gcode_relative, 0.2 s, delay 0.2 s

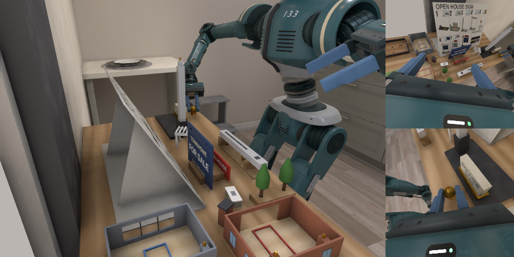R 357 -182 42, 19 76 -62, 97 -25 -1, 26. L 356 431 302, 69 -48 -54, -55 -84 3, 110. Base. Camera 722 765 394, -33 -86 -40, -93 36 -1

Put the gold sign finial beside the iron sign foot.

T1 G91 G1 X0.0 Y0.0 Z-1.1 A0.0 B0.0 C0.0 S0.0
